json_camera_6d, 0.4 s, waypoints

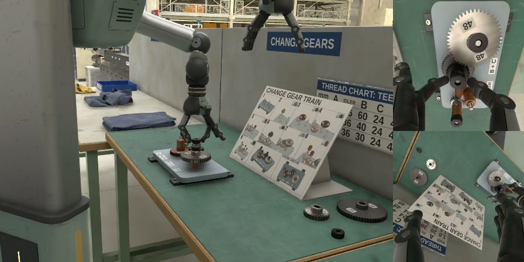R 212 -234 1044, -2 97 25, -91 -12 41, 126, tips 0 -75 145, 23 74 147, 0 74 147, -23 74 147. L -1 24 1286, -2 97 25, -94 7 -33, 31, tips 0 25 144, 23 -89 140, 0 -24 146, -23 -87 141. Base. Camera 450, 2 -97 -25
{"right": {"position": [0.212, -0.234, 1.044], "rotation": [-0.423, 0.215, -0.880, -0.906, -0.123, 0.405], "gripper": 0.126, "thumb": [0.000, -0.075, 0.145], "index": [0.023, 0.074, 0.147], "middle": [0.000, 0.074, 0.147], "ring": [-0.023, 0.074, 0.147]}, "left": {"position": [-0.001, 0.024, 1.286], "rotation": [0.331, 0.244, -0.911, -0.943, 0.066, -0.325], "gripper": 0.031, "thumb": [0.000, 0.025, 0.144], "index": [0.023, -0.089, 0.140], "middle": [0.000, -0.024, 0.146], "ring": [-0.023, -0.087, 0.141]}, "base": [0.000, 0.000, 0.000]}

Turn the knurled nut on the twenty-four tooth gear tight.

{"right": {"position": [0.212, -0.235, 1.043], "rotation": [-0.423, 0.215, -0.880, -0.906, -0.123, 0.405], "gripper": 0.126, "thumb": [0.000, -0.075, 0.145], "index": [0.023, 0.074, 0.147], "middle": [0.000, 0.074, 0.147], "ring": [-0.023, 0.074, 0.147]}, "left": {"position": [-0.002, 0.024, 1.287], "rotation": [0.787, 0.170, -0.593, -0.617, 0.190, -0.764], "gripper": 0.025, "thumb": [0.000, 0.023, 0.145], "index": [0.023, -0.103, 0.129], "middle": [0.000, -0.021, 0.146], "ring": [-0.023, -0.103, 0.129]}, "base": [0.000, 0.000, 0.000]}
